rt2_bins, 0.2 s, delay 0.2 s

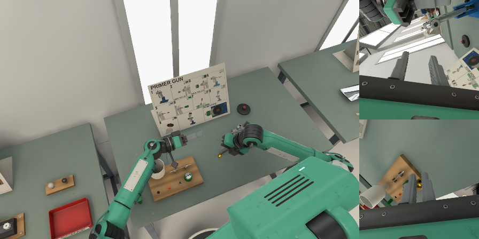R 429 -239 152, 33 30 -90, -66 -61 -45, 10. L 524 -166 237, -21 -98 0, 48 -10 -87, 38. Base. Camera 114 189 1180, 46 -29 -84, -55 -84 -1

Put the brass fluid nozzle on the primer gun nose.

0 149 126 151 167 139 91 255 128 128 128 128 128 128 167 128 128 128
